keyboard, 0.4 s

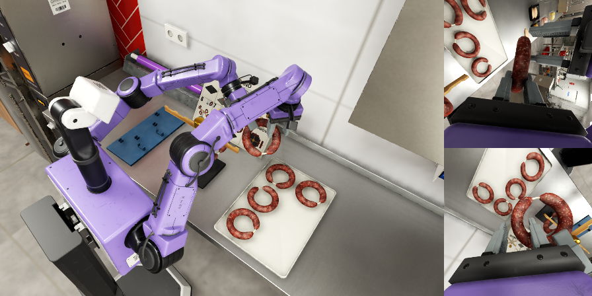R 205 699 694, -3 100 8, -98 -1 -22, 45. L 121 698 713, 48 60 -63, 14 -77 -62, 28. Base. Camera 1104, 3 75 66, 100 -4 0

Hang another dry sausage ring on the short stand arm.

R> d46 f36 s10 k6 q8 l5 L> a52 r29 w49 i6 q5 j4 x28
